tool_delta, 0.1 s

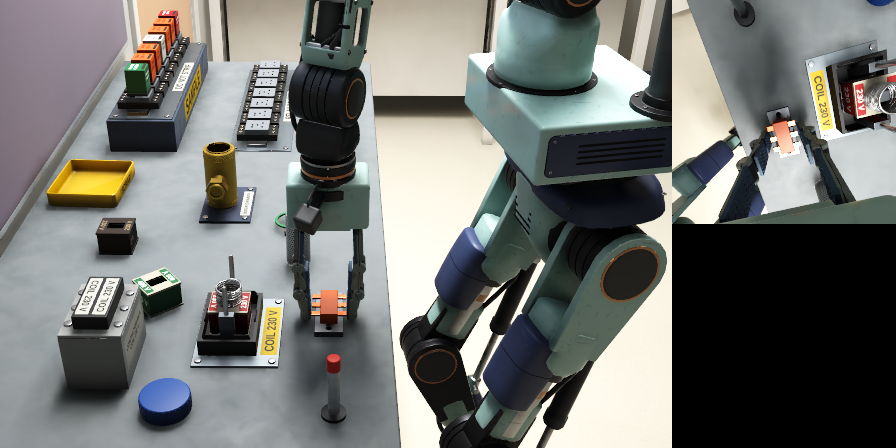R -7 634 875, 0 100 1, -100 0 0, 46. Base. Camera 1451, 0 51 86, 100 0 0

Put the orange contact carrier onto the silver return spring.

R500500500500500500492
